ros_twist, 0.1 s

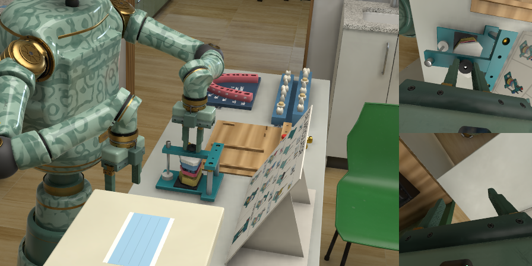R 382 -299 150, 1 0 -100, 13 99 0, 90. L 424 14 130, -1 -1 -100, 99 12 -1, 27. Base. Camera 1062 -1510 974, -34 83 -44, 92 40 4

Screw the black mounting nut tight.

right_twist: {linear: {x: 0.000, y: 0.000, z: 0.000}, angular: {x: 0.00, y: 0.00, z: 0.00}}
right_gripper: {position: 0.090}
left_twist: {linear: {x: -0.003, y: 0.003, z: 0.000}, angular: {x: 0.03, y: -0.01, z: 0.01}}
left_gripper: {position: 0.043}
cmd_vel: {linear: {x: 0.000, y: 0.000}, angular: {z: 0.00}}
